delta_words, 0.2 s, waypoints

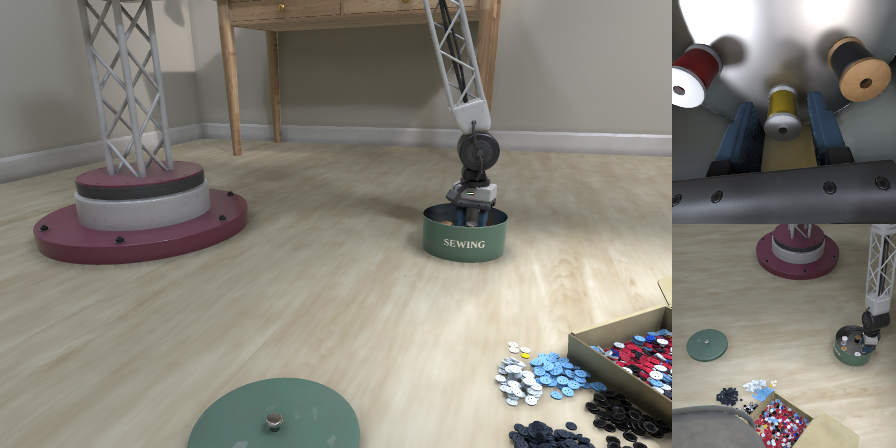R 332 376 1102, 0 100 0, -84 0 55, 40. Camera 419, -1 32 95, 100 2 0

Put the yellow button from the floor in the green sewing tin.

R up 31
